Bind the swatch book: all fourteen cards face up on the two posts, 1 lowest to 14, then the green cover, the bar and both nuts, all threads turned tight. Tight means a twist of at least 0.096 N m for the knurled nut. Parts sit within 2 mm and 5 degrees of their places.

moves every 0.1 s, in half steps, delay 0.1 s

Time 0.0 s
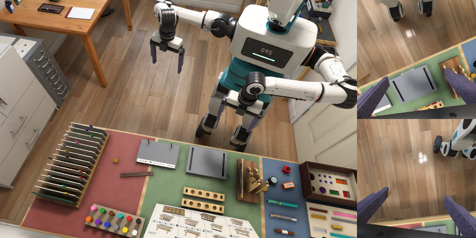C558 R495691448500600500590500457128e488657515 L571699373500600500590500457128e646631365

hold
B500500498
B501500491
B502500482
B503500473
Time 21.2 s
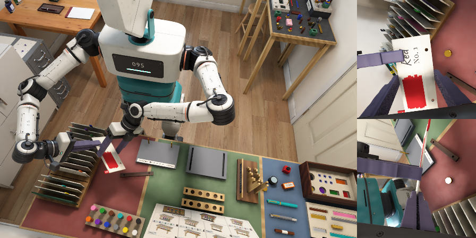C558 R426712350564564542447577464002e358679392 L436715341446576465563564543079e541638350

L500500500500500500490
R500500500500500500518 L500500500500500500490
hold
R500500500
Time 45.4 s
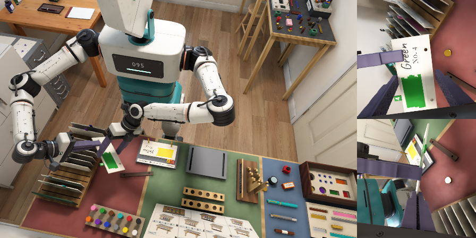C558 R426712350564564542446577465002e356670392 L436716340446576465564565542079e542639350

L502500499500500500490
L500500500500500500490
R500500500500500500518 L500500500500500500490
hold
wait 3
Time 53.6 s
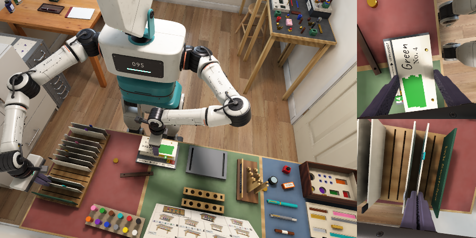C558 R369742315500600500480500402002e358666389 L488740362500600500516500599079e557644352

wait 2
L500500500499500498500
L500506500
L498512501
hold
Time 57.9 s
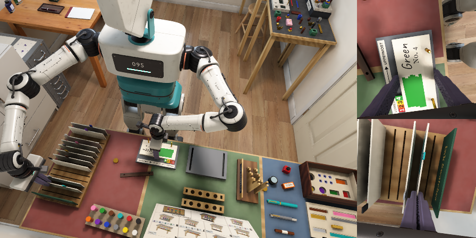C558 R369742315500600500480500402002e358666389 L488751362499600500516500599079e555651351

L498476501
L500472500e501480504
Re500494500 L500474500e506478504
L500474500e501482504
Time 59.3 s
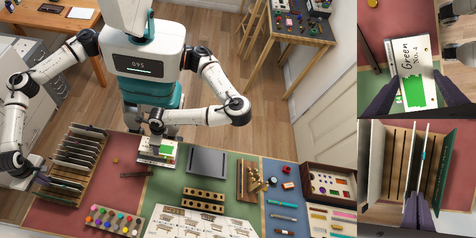C558 R369742315500600500480500402002e357666389 L488740362499600500516500599079e557644352

L500512500
hold
hold
hold
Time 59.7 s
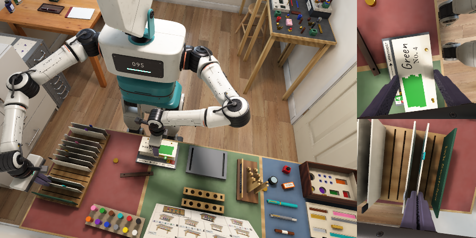C558 R369742315500600500480500402002e357666389 L488742362500600501516499599079e556645352

L500518500
L500538500
L500544500
L500540500500500500514
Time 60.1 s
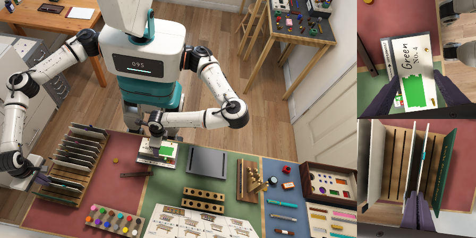C558 R369742315500600500480500402002e357666389 L488747362500600501516499599079e555649351

L500524500
L500508500
hold
hold
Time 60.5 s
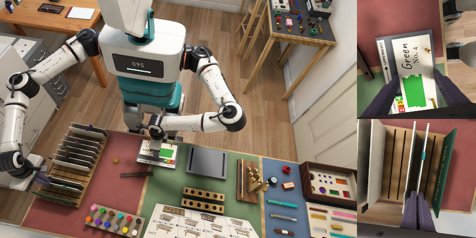C558 R369742315500600500480500402002e357666389 L488752362500600500516500599091e554651351

hold
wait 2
R500482500 L500484500
R500458500 L500464500
R500422500 L497436499498502501500e507456508
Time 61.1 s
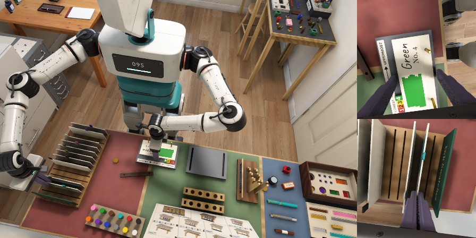C558 R369739315500600500480500402002e357664389 L488749362500600501516499599093e555649351

R503396501 L492418496497504503500
R510390509505504496500 L475426489491510505500
R523404517511510494500 L460444482486518509500
R549442532520518489500 L443458475479528513500
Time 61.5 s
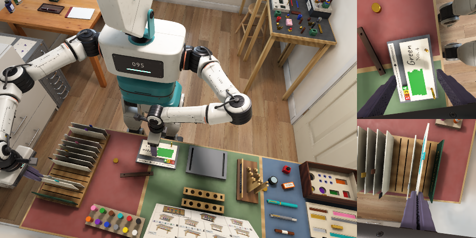C558 R371717316502600502478502402002e357655389 L484734361497600495522505597093e556639353

R573476547528526482500 L430466469476534517500
R587496555532532476500 L424468469474534517500
R592502559536536475500 L422466470472534518500e473484496
R595502560538536474500 L422464470472534518500e476486498
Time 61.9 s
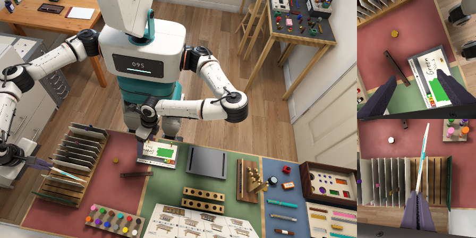C558 R387712327518596520460526412002e360656386 L469726354482596480543526586093e550636352

R596502558536534475500 L424464469472536518500e482492498
R596502558535536473500 L422466470473536520500e487498498
R595500556535536473500 L424466471475534519500
R592498553536534475500 L428466474476532517500
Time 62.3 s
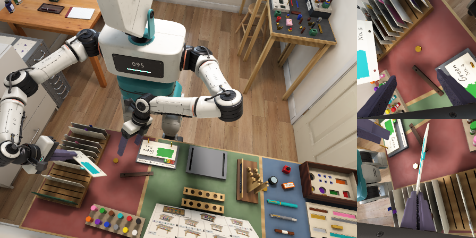C558 R405713339539585536448553433002e359662387 L454719348464588469557547567093e547635352

R586498549533532478500 L435468478478530516500
R563498535524526483500e483520523 L454478484483522512500
R539498522515516488500 L471486491490512508500
R518500511508508493500 L486494496495506504500
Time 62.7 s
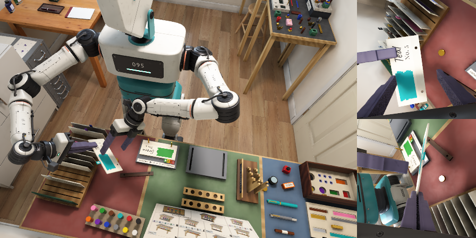C558 R423712349560568542445574460002e356668391 L440712343448578465564562545093e545636351

hold
hold
hold
L494508496
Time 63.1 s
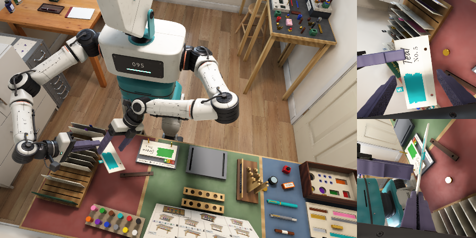C558 R426712350564564542446577465002e355669392 L439712343446577465564564542093e545636351

L489516493
L489520491
R502500499 L489518491500498500460
L492512496500498500460
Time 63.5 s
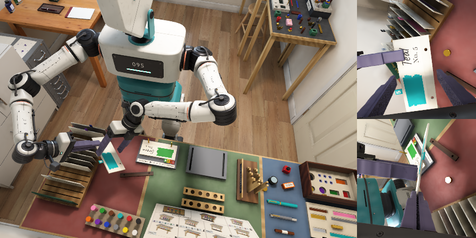C558 R425712350564564542446577465002e356669392 L436715341446577465564564542093e542639350

R500500500 L497504499500500500460
hold
L502500499500500500460
L500500500500500500490
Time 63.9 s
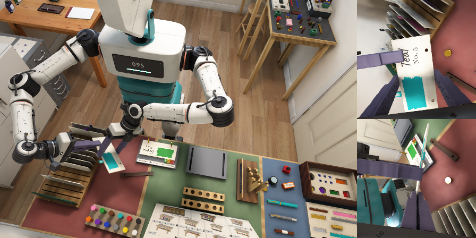C558 R426712350564564542446577465002e356669392 L436716341446577465564564543079e541640349

R500500500500500500518 L500500500500500500490
L500500500500500500490
hold
hold
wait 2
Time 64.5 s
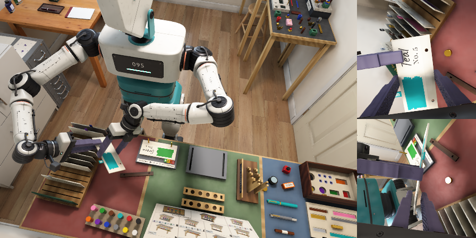C558 R426712350564564542446577465020e356669392 L436716341446577465564564543079e541640349

R495498498
R479482488
R464470483496498501500 L503500501502498499500
R460482501491490505500 L512504504504494499500
R460506526485484512500 L526508508509490495500
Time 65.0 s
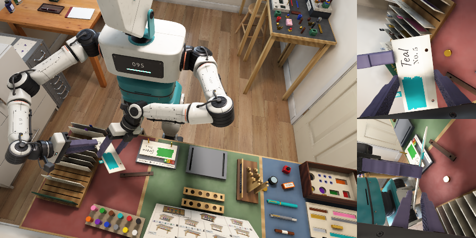C558 R420708348563566542446575462020e355667392 L436716341447577465563564544079e542640349

R456526549476476517500 L551518519518480490500e510486505
R447536562471470521490 L571526528524470483500
R445538568469468521500 L585532532527464480500
R442538566467466522500 L590534535529462479500
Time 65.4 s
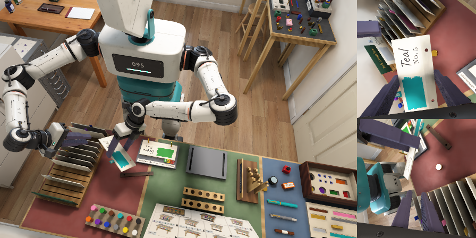C558 R410714359545581538447559439020e346665403 L449721346460586468559551563079e545638350

R444536566468466524500 L593534536529460479500
R444536566470466523500 L591532536531460479500e521500506
R444536564469466521500 L591532538531462479500e523502507
R444534564469468521500 L590532539529462479500e530506507
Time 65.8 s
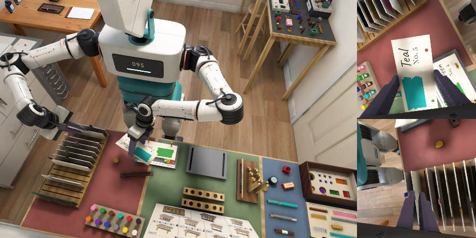C558 R397722373522595524458531415010e338662421 L469728354482596481542525587079e551638352

R447532561469468521500 L584532537527464480500
R453530554473470520500 L572532532524468483500
R467520541482478515500 L550530521517478488500
R481512525489488510500 L527524512510488492500
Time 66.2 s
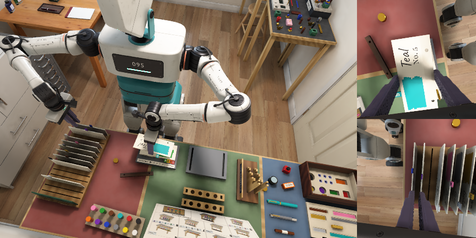C558 R386729386503600505476506403010e334659441 L486735361498600497519503598079e557642353

R489506512495494504500 L510514503
hold
hold
hold
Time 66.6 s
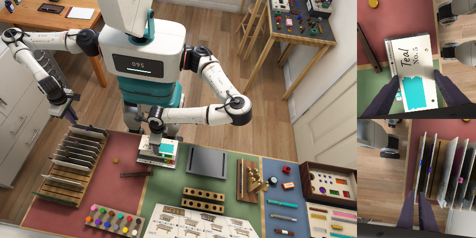C558 R384730388501600501480501402010e334658444 L488738362500600500516500599079e558643353

R503510501 L498504501
R504524501 L498512501
R503538501 L500516500
R500546500 L500516500
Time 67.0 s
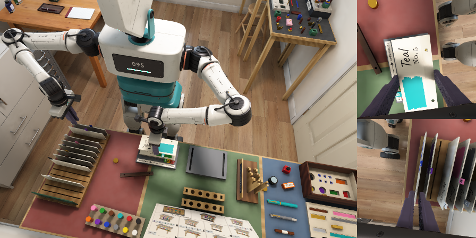C558 R385734388501600501480502402010e334659443 L488739362500600500516500599079e557644352

R500542500 L500514500
R499532498 L499512498
R499516498
hold
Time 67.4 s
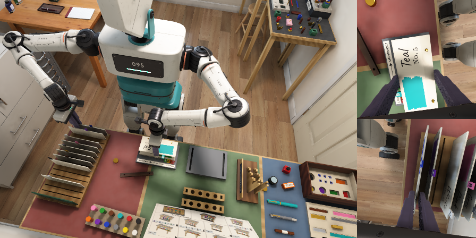C558 R384741388501600502480502402010e334661442 L488742362500600500516500599079e557646352

R500500500
hold
R500500500500502500490 L500502500
L500516500
L500532500
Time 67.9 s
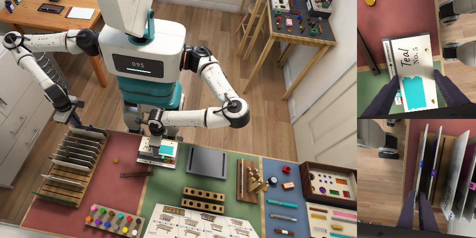C558 R385742388501600501479502402003e334661442 L488744362500600500516500599079e556647352

L500540500
L500536500499500503514e490514497
L500522500e497506499
L500506500500500500500
